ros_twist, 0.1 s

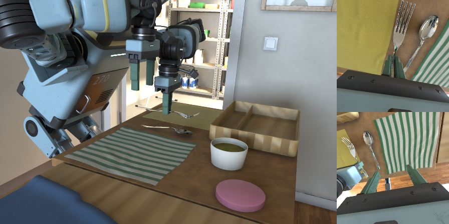R 416 -273 968, 0 0 -100, -1 -100 0, 75. L 429 -116 850, 0 0 -100, 0 -100 0, 7. Base. Camera 785 -975 1129, -36 89 -29, 92 39 5

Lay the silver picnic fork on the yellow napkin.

right_twist: {linear: {x: 0.002, y: 0.041, z: -0.020}, angular: {x: 0.00, y: 0.00, z: 0.00}}
right_gripper: {position: 0.060}
left_twist: {linear: {x: 0.024, y: 0.051, z: 0.023}, angular: {x: 0.02, y: 0.02, z: -0.67}}
left_gripper: {position: 0.000}
cmd_vel: {linear: {x: 0.000, y: 0.000}, angular: {z: 0.00}}
